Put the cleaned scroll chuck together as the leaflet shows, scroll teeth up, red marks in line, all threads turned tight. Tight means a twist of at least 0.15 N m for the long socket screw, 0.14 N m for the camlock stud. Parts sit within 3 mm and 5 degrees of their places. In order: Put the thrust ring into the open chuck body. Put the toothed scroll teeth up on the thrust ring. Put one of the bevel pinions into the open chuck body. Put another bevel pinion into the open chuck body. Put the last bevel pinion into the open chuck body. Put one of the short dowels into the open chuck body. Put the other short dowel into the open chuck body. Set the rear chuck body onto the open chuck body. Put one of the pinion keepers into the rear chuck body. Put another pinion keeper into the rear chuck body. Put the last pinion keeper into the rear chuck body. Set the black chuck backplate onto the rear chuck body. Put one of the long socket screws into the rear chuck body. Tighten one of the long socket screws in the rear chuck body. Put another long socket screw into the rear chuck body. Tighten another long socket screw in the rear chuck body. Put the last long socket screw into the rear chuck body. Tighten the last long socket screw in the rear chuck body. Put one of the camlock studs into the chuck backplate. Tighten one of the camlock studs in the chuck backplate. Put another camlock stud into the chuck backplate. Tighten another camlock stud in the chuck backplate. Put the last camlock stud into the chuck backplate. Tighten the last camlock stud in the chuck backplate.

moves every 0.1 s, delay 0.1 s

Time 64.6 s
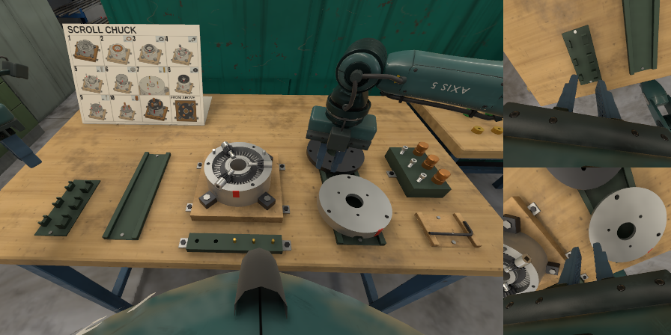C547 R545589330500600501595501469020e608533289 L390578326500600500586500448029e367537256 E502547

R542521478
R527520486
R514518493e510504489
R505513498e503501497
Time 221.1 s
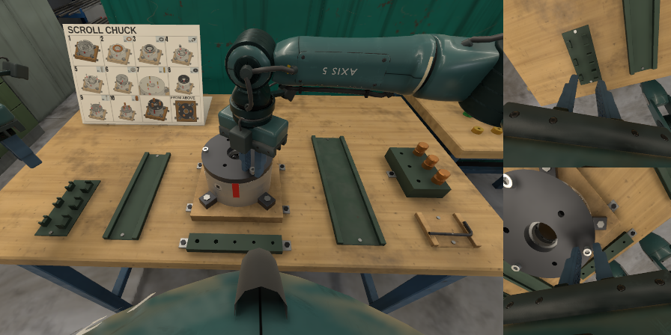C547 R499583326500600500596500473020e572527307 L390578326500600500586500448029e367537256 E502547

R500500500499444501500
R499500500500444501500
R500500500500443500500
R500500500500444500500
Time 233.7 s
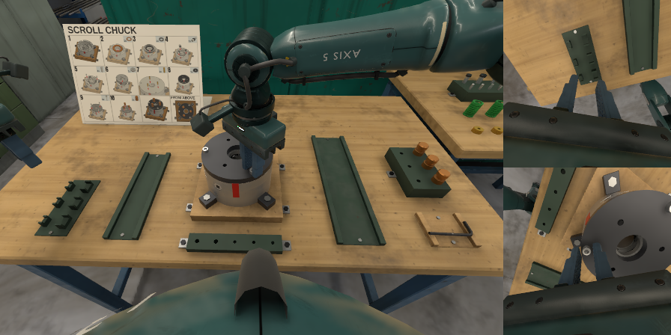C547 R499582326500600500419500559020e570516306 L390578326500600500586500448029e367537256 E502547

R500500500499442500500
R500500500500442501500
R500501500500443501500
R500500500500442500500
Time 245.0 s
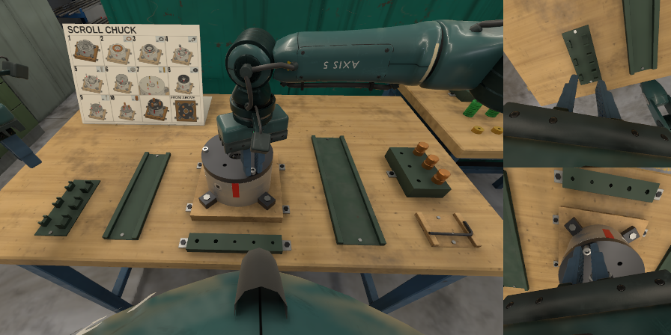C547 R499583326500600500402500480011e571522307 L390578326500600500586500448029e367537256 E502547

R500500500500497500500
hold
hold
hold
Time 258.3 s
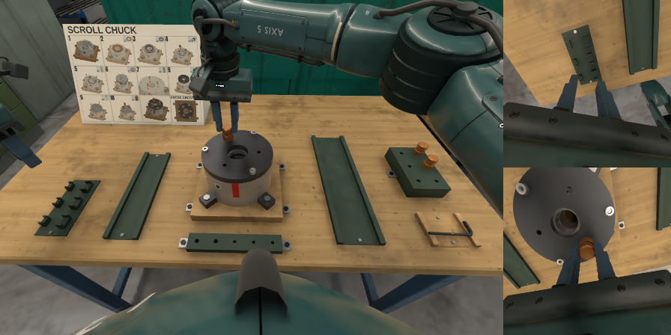C547 R485577352499600500408500539024e545521307 L390578326500600500586500448029e367537256 E502547

R500501500500556499500
R500501500500556499500
R500501500500556499500
R500501500500557499500
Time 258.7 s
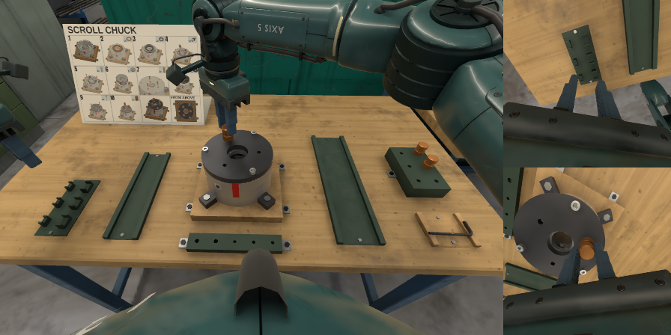C547 R485577352499600500456500590024e545520307 L390578326500600500586500448029e367537256 E502547

R499501500500557499500
R499501500500552499500
R499501500500533499500
R499501500500512500500
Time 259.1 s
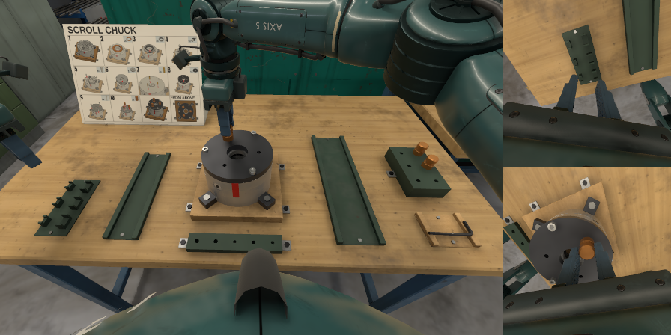C547 R485577352500600500524500597024e544518307 L390578326500600500586500448029e367537256 E502547

hold
hold
R500500500500500500500
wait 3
R499500500500490500510
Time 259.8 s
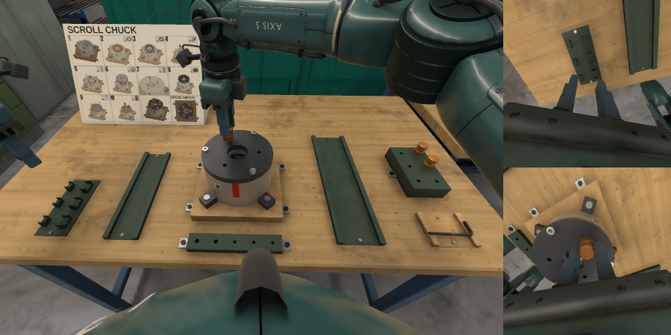C547 R485577352500600500526500597024e545518307 L390578326500600500586500448029e367537256 E502547

R499501500499478501508
R500502500499463501500
R501501501500451500500
R500500500500445500500
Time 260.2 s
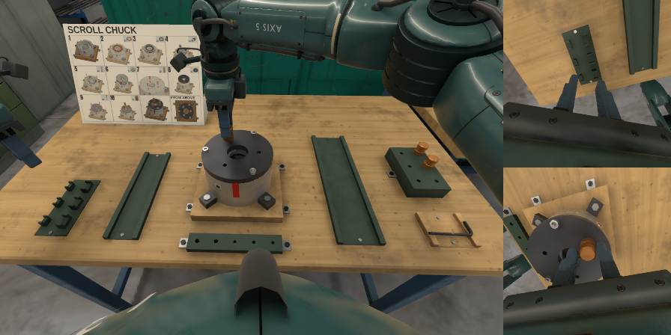C547 R485577352500600500486500599032e545520307 L390578326500600500586500448029e367537256 E502547

R500500500500444500500
R500500500500444501500
R500500500500444501500
R500500500500444500500
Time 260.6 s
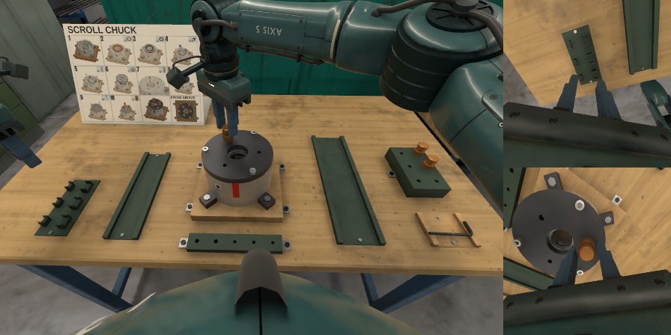C547 R485577352500600500418500557032e545522307 L390578326500600500586500448029e367537256 E502547

R500500500500443500500
R500500500500444500500
R500500500499443501500
R500500500499444501500
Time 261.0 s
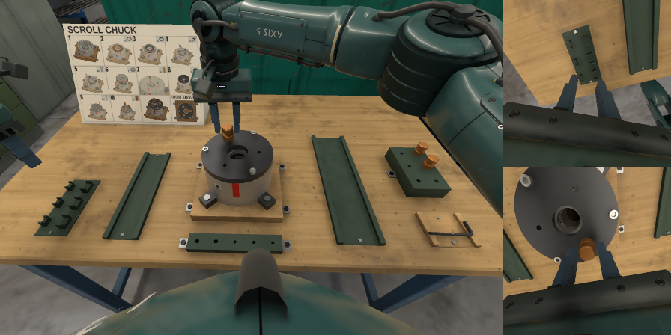C547 R485577352500600500402500478032e546523308 L390578326500600500586500448029e367537256 E502547

R500500500500443500500
R500500500500442500500
R500500500500443501500
R500500500500443501500
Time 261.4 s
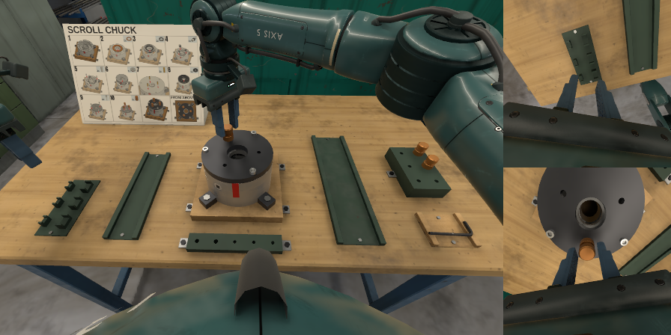C547 R485577352500600500451500413032e546525308 L390578326500600500586500448029e367537256 E502547

R500500500500443501500
R500500500500443500500
R500500501500444500500
R499500500499444500500
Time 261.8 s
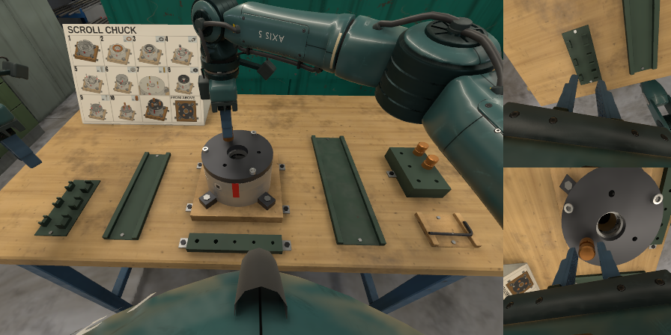C547 R485577352500600500531501405032e546526308 L390578326500600500586500448029e367537256 E502547

R500500500499443500500
R500500500500443500500
R500500500500444501500
R500500500500443501500
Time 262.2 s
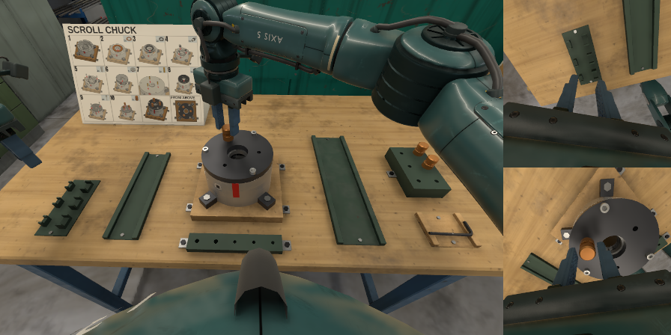C547 R485577352500600500591500459032e546527308 L390578326500600500586500448029e367537256 E502547

R500500500500444500500
R500500500500443500500
R500500500499447500500
R500500500500466500500
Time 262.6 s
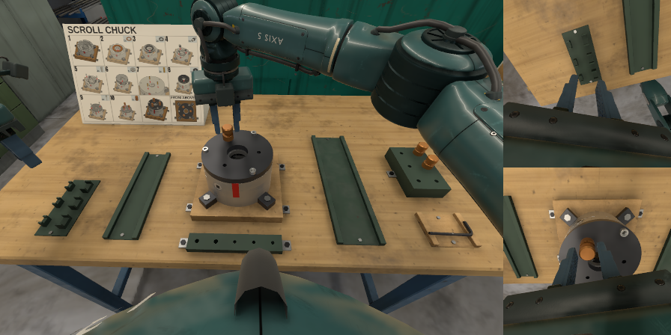C547 R485577352500600500592500539032e546527308 L390578326500600500586500448029e367537256 E502547

R500500500500487500500
R500500500
hold
R500500500500502500481
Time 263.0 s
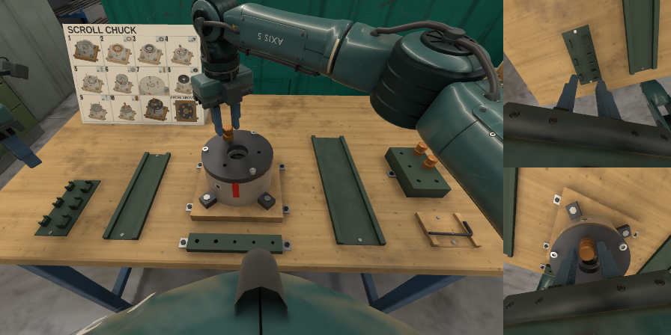C547 R485577352500600500582500557032e546528308 L390578326500600500586500448029e367537256 E502547

R500500500500510500500
R500500500500521500500
R500500500500536500500
R500500500500549499500
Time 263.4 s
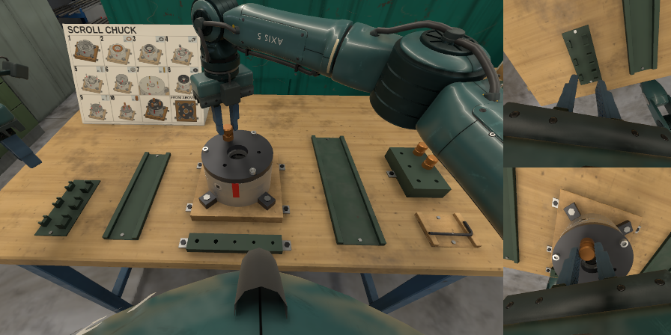C547 R485577352500600500596500529024e546527308 L390578326500600500586500448029e367537256 E502547

R500500500500555499500
R500500500501557499500
R500500500501557499500
R500500500500557499500
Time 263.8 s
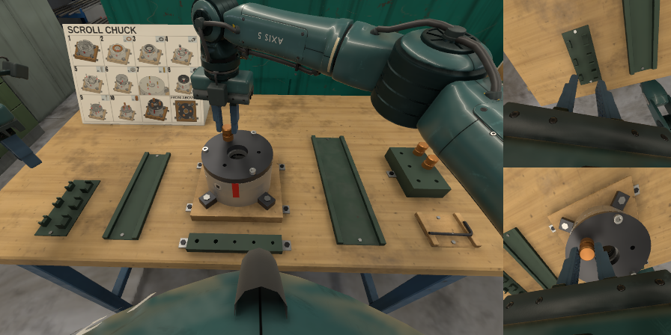C547 R485577352500600500592500460024e546527308 L390578326500600500586500448029e367537256 E502547

R500500500500556500500
R499500500500557499500
R499500500500557499500e497494499
R499500500500556499500
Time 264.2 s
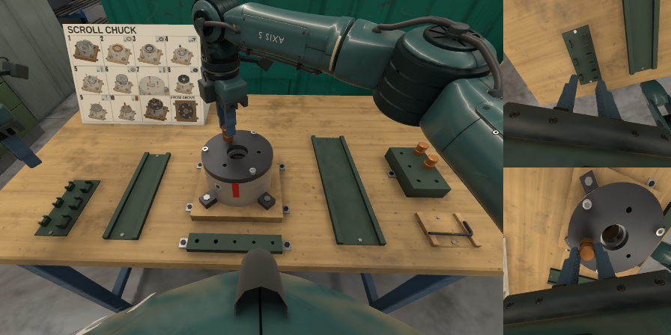C547 R485577352500600500532500405024e546526308 L390578326500600500586500448029e367537256 E502547

R499500500500556500500
R499500500501557500500
R499500500501557499500
R499500500500556499500
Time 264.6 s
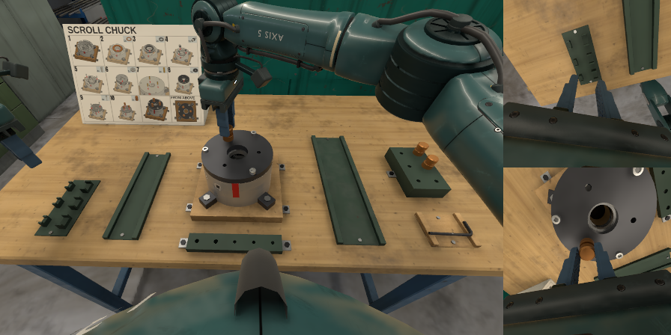C547 R485577352500600500451500413024e546524308 L390578326500600500586500448029e367537256 E502547

R499500500500556499500
R500500500501557500500
R500500501501557499500
R500500501501556499500
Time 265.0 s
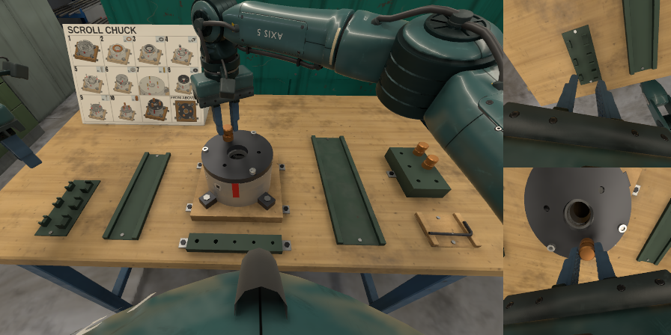C547 R485577352500600500403500476024e546523308 L390578326500600500586500448029e367537256 E502547

R500500501501557499500
R500500501500557499500
R500500500500557499500
R500500500500557499500
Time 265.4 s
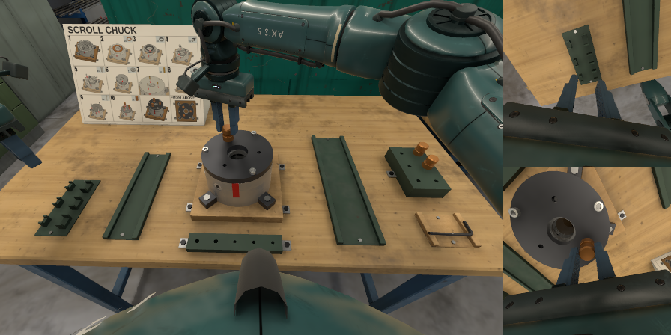C547 R485577352499600500423500564024e546522308 L390578326500600500586500448029e367537256 E502547

R500500500500557499500
R500500500500556499500
R500500500500557499500
R500500500500553499500
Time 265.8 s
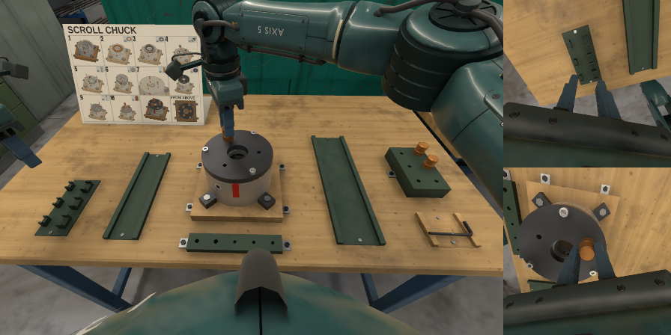C547 R485577352499600500496500600024e545520307 L390578326500600500586500448029e367537256 E502547

R500500500500533499500
R500500500500512499500
hold
hold
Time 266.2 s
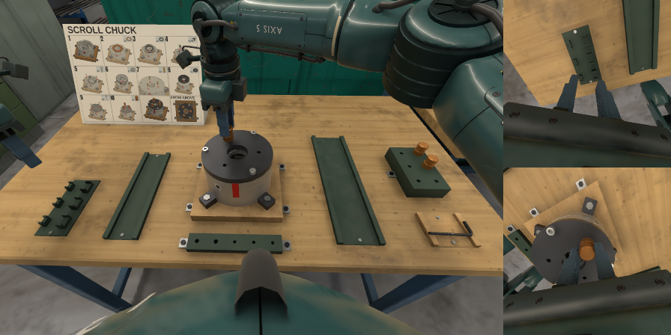C547 R485577352500600500526500597024e545520307 L390578326500600500586500448029e367537256 E502547

R500500500500490500510
R500500500499478500508
R500501500499463500500
R500501500500451500500
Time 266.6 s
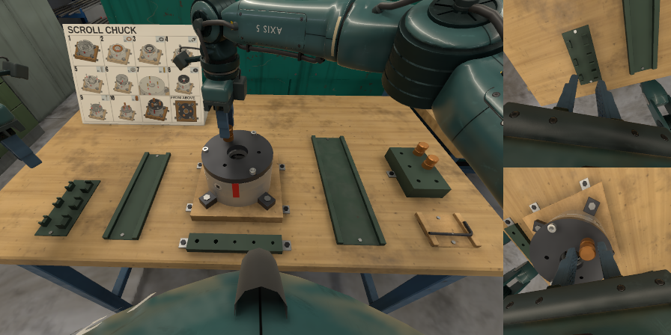C547 R485577352500600500504500600032e545521307 L390578326500600500586500448029e367537256 E502547

R500500500500445501500
R501499500500443501500
R501500500500443500500
R500500500500442500500
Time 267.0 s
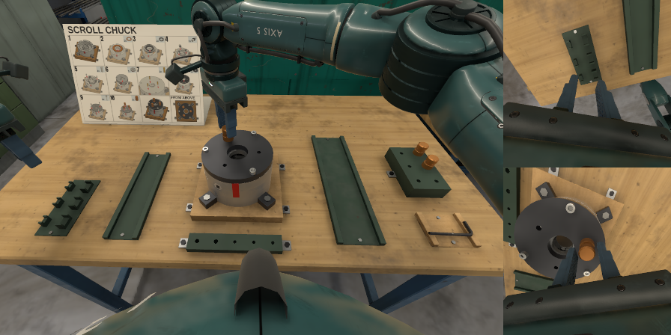C547 R485577352500600500424500565032e546522308 L390578326500600500586500448029e367537256 E502547

R499500500500443500500
R499500500500443501500
R500500500500443500500
R501500500500444500500
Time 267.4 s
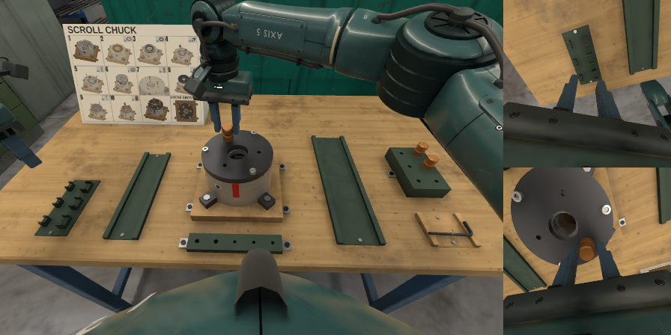C547 R485577352500600500400500498032e546524308 L390578326500600500586500448029e367537256 E502547

R500500500499443500500
R500500500499444501500
R499500500500443501500
R500500500500443501500
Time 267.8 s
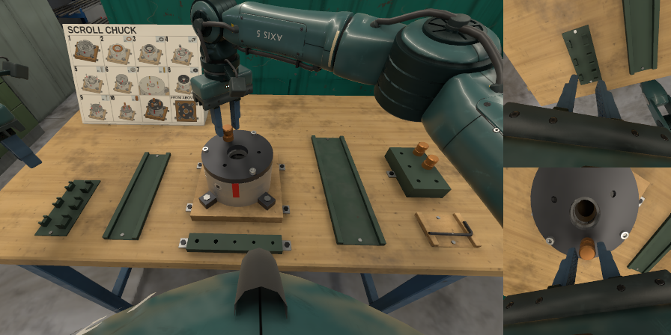C547 R485577352500600500443500418032e546525308 L390578326500600500586500448029e367537256 E502547

R500500500500443500500
R500500500500444500500
R500500500500443500500
R500500500500443501500
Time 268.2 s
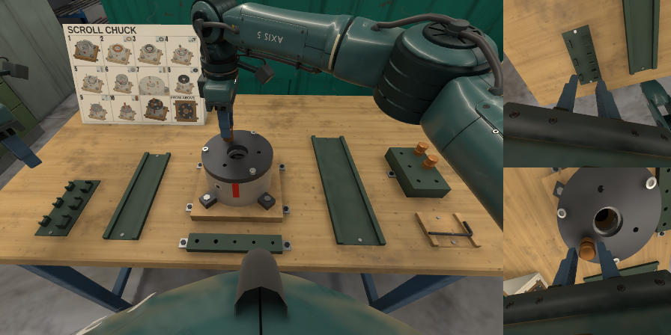C547 R485577352500600500522500402032e546526308 L390578326500600500586500448029e367537256 E502547

R500500500499444501500
R500500500499444500500
R500500500500443500500
R500499500500443500500
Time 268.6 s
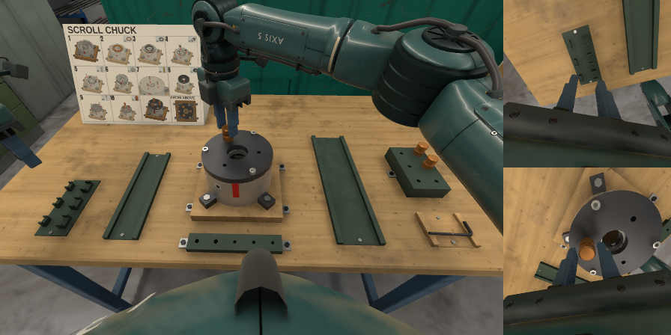C547 R485577352500600500581500441032e546527308 L390578326500600500586500448029e367537256 E502547

R500499500500443501500
R500500500500443501500
R500501500500443500500
R500500500500448500500
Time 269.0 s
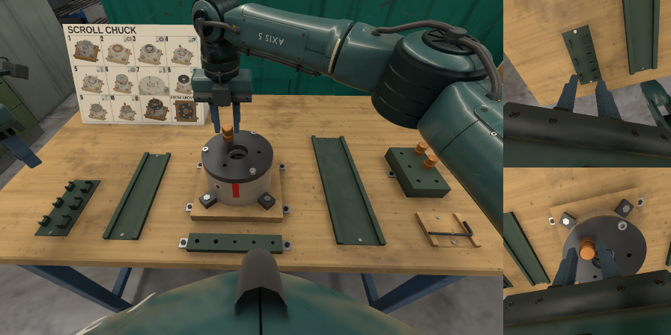C547 R485577352499600500598501521032e546528308 L390578326500600500586500448029e367537256 E502547

R500500500500467500500
R500500500500487500500
hold
hold
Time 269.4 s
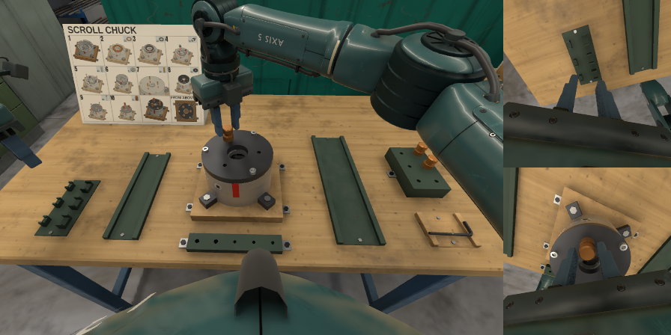C547 R485577352500600500582500558032e546528308 L390578326500600500586500448029e367537256 E502547

R500500500500510500481
R500500500500522500500
R500500500500537500500
R500500500500549499500
